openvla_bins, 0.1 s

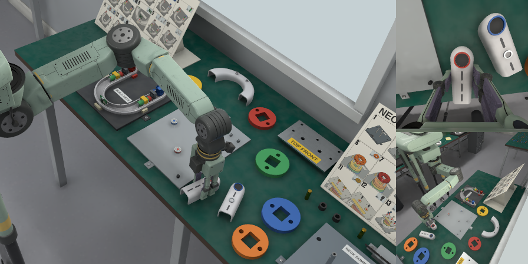R 13 152 1321, -10 68 73, 55 65 -53, 41. Base. Camera 1093, 10 -68 -73

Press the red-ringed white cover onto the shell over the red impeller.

123 110 125 128 127 127 66 128 128 128
